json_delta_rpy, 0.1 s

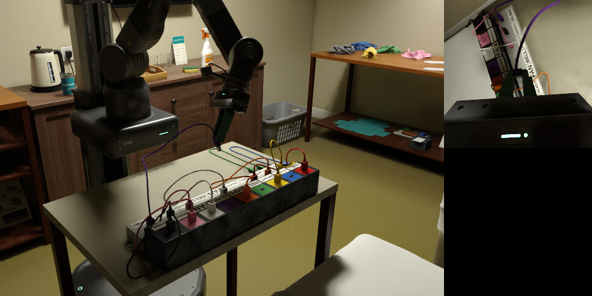R 500 12 191, 11 -51 -85, -93 25 -26, 15. Base. Camera 1253 -632 566, -70 61 -38, 66 75 0

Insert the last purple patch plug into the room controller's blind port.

{"arm": {"position": {"x": 11.4, "y": -5.7, "z": -0.5}, "rotation": {"roll": -0.1, "pitch": 0.1, "yaw": -6.6}, "grip": 0.00}}
